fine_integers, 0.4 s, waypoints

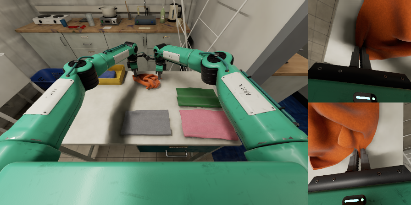R 784 -42 875, 1 0 -100, 99 -14 1, 7. L 814 149 875, 0 -1 -100, -97 -25 0, 4. Base. Head 0 52. Camera 131 0 1387, 62 0 -79, 0 -100 0
78394,-4153,87539,23720,20560,119,677,81444,14936,87520,24828,-19170,116,420,0,0,0,-10,9007

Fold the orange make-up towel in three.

78377,-4199,87493,23725,20556,70,756,81457,14940,87495,24829,-19160,57,0,1,5,-1,3,9007
